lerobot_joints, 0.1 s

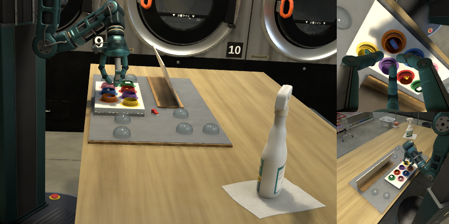R joints -31 -12 139 -42 -111 -124, 296 48 110, 0 0 -100, -69 72 0, 27, tips 0 -30 152, 15 9 152, -16 9 153. Torso joints 696. Base. Camera 1205 -1396 560, -41 86 -31, 89 45 8
{"j1.pos": -30.8, "j2.pos": -11.8, "j3.pos": 139.3, "j4.pos": -42.0, "j5.pos": -110.5, "j6.pos": -124.4, "grip.pos": 18, "thumb_x.pos": 0.0, "thumb_y.pos": -30.0, "thumb_z.pos": 152.1, "index_x.pos": 14.8, "index_y.pos": 8.5, "index_z.pos": 152.3, "middle_x.pos": -15.7, "middle_y.pos": 9.0, "middle_z.pos": 153.1, "t1.pos": 696.0, "forward.pos": 0.0, "left.pos": 0.0, "turn_left.pos": 0.0}

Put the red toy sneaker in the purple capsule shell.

{"j1.pos": -32.2, "j2.pos": -10.2, "j3.pos": 139.6, "j4.pos": -42.9, "j5.pos": -112.8, "j6.pos": -124.8, "grip.pos": 18, "thumb_x.pos": 0.0, "thumb_y.pos": -30.1, "thumb_z.pos": 152.1, "index_x.pos": 15.8, "index_y.pos": 8.5, "index_z.pos": 152.3, "middle_x.pos": -14.8, "middle_y.pos": 9.0, "middle_z.pos": 153.1, "t1.pos": 696.0, "forward.pos": 0.0, "left.pos": 0.0, "turn_left.pos": 0.0}
